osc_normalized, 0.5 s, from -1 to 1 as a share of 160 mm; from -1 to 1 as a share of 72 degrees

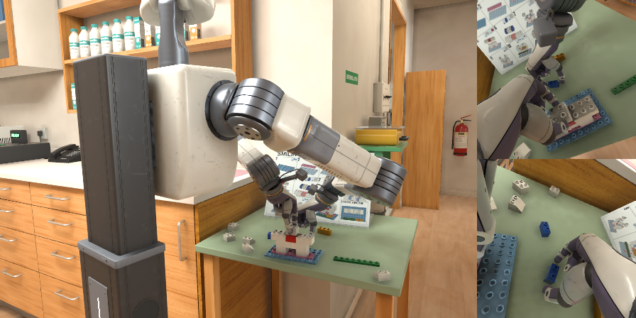R 522 -49 22, -18 2 -98, 14 99 0, 29, tips 15 16 124, 15 77 125, 6 43 74, -10 40 66, -21 39 60. L 396 -90 92, 4 -17 -98, -96 -27 1, 14, tips 16 -26 124, 15 -66 125, 7 -45 63, -10 -42 56, -22 -42 51. Base. Camera -473 -663 447, 74 66 -14, 67 -74 -3

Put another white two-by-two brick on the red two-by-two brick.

[-0.001, -0.001, -0.007, 0.000, 0.000, 0.000, 0.40, 0.000, 0.000, 0.000, 0.000, 0.000, 0.000, 0.000, 0.000, 0.000, 0.000, 0.000, 0.000, 0.000, 0.000, 0.000, -0.002, -0.003, -0.077, 0.000, 0.000, 0.000, 0.99, 0.000, 0.000, 0.000, 0.000, 0.000, 0.000, 0.000, 0.000, 0.000, 0.000, 0.000, 0.000, 0.000, 0.000, 0.000, 0.000, 0.000, 0.000]
